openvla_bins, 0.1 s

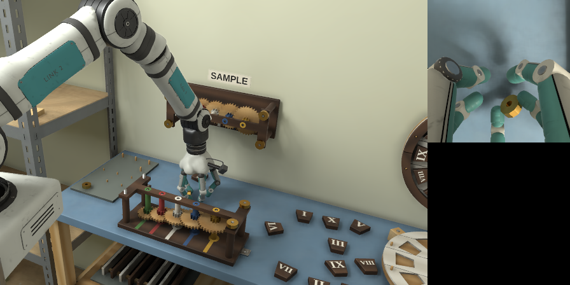R -49 159 1200, 1 90 43, -100 1 2, 46, tips 0 -29 145, 27 -9 145, 20 25 146, -20 24 146, -27 -9 145. Base. Camera 688, 6 -90 -43

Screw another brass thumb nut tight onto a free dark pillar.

128 126 127 126 137 122 69 128 128 128 128 128 128 128 128 128 128 128 128 128 128 128 128 128 128
